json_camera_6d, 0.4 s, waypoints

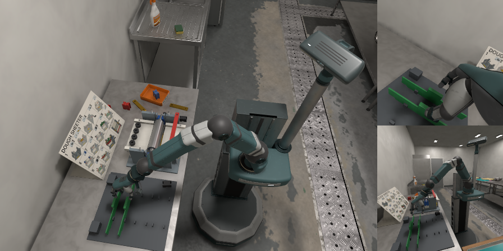R -308 333 1164, -6 80 59, -99 -12 6, 36, tips 16 11 125, 15 81 126, 6 43 74. Base. Camera 1305, 2 -59 -80
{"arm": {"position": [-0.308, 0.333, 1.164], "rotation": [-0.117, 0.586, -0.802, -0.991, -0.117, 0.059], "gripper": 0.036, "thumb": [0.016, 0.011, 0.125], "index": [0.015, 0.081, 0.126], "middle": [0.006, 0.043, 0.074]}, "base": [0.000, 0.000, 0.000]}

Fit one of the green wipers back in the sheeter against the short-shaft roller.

{"arm": {"position": [-0.309, 0.368, 1.210], "rotation": [-0.117, 0.587, -0.801, -0.991, -0.118, 0.058], "gripper": 0.018, "thumb": [0.015, 0.022, 0.124], "index": [0.015, 0.070, 0.126], "middle": [0.006, 0.043, 0.074]}, "base": [0.000, 0.000, 0.001]}
